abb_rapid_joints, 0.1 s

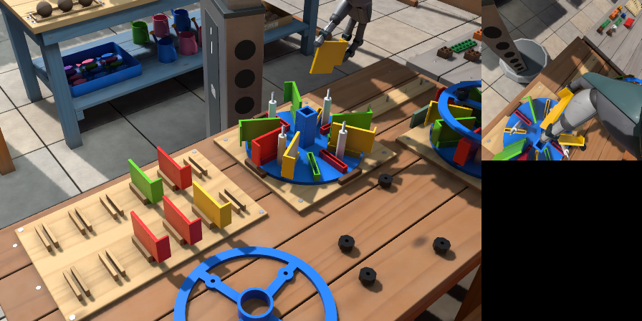R joints 97 43 93 53 -117, -35 -495 185, -55 -9 -83, 76 35 -55, 89, tips 15 -7 124, 21 97 127, 4 96 127. Torso joints 724. Base. Camera -522 -1352 680, 25 73 -64, 95 -32 0
MoveAbsJ [96.6,42.7,92.5,52.8,-116.6], vmax, fine, tool0;
g_MoveTo 88.9;
Set_thumb [15.1,-7.2,124.5];
Set_index [20.6,97.4,126.7];
Set_middle [4.5,96.0,126.5];
Set_torso [723.8];
Set_base [0.0,0.0,0.0];

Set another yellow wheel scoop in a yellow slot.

MoveAbsJ [98.3,44.8,91.1,56.5,-137.2], vmax, fine, tool0;
g_MoveTo 73.8;
Set_thumb [16.1,11.0,127.5];
Set_index [20.0,87.4,128.5];
Set_middle [4.3,93.5,126.3];
